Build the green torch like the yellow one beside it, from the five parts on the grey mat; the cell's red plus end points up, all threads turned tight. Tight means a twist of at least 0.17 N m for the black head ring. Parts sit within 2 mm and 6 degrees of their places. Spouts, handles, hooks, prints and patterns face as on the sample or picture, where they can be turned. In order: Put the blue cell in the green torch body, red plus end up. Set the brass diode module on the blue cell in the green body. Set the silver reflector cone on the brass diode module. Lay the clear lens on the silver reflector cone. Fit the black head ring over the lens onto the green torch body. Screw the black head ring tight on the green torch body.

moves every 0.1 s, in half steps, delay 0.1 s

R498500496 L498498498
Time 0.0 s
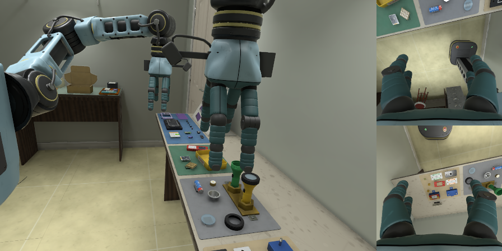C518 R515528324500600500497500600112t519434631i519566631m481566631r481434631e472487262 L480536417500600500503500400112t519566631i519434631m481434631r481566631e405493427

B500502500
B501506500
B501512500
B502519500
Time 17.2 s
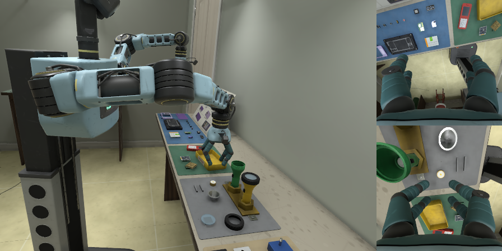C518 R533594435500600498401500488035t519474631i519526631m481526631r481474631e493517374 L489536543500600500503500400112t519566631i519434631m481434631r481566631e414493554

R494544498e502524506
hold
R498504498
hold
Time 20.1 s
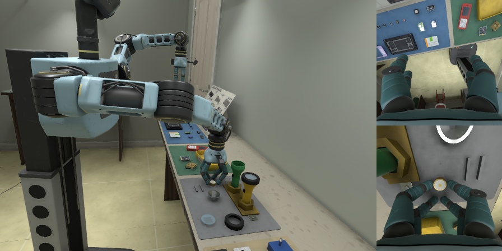C518 R532613436500600500401500486023t519482631i519521631m481509631r481491631e493527376 L489536543500600500503500400112t519566631i519434631m481434631r481566631e414493554

Rm500496500r500504500
Rt500502499i500498499m500499499r500501499
Rt500506498i500493498m500494497r500506497
Rt500505500i500496500m500497500r500503500
Rt500501500i500498500m500498499r500503499
Rt500503499i500493498m500493497r500507497
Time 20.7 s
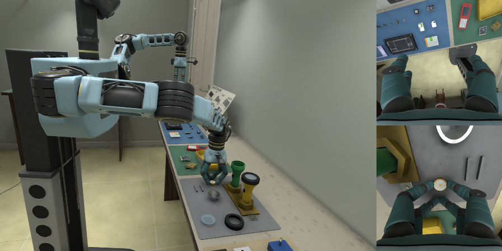C518 R532613436500600500401500486021t519484631i519521631m481507631r481493631e493527376 L489536543500600500503500400112t519566631i519434631m481434631r481566631e414493554

Rt500507497i500487496m500488494r500512494
Rm500488494r500512494
Rt500508497i500487496m500487494r500513494
Ri500488496
Rr500512494
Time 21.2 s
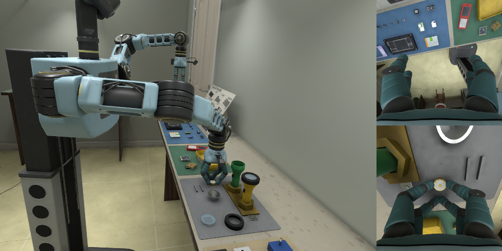C518 R532613436500600500401500486019t519484630i519519630m481506630r481495630e493527376 L489536543500600500503500400112t519566631i519434631m481434631r481566631e414493554

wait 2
R498476498
R500448496e499472492
R504414494e497450486
R510390493e495442486
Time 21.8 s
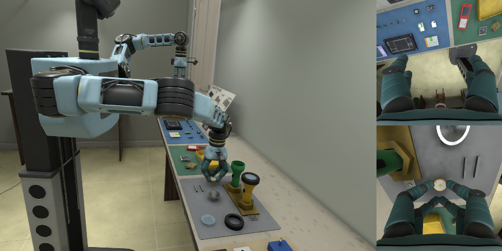C518 R532608435500600500401500486019t519484630i519519630m481506630r481495630e493525376 L489536543500600500503500400112t519566631i519434631m481434631r481566631e414493554

R521376488502508500500e495444488
R533376484500516500500e494452494
R554390476500526500500e494466506
R574414466500534500500e497482520
